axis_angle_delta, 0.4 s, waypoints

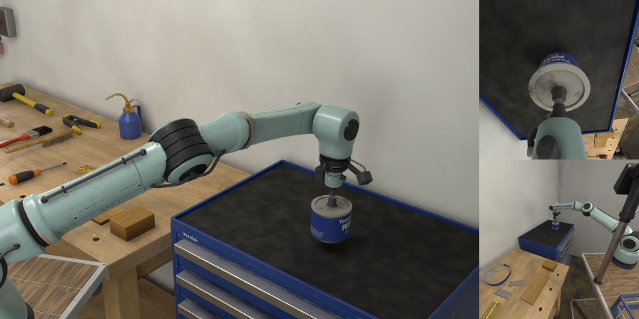R 839 444 1069, 0 0 -100, -42 -91 0, 0. Camera 956 -852 1795, -23 87 -43, 97 25 -1

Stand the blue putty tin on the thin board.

position: -15.0 3.3 1.5; rotation: 0.52 -0.71 0.48 0.1
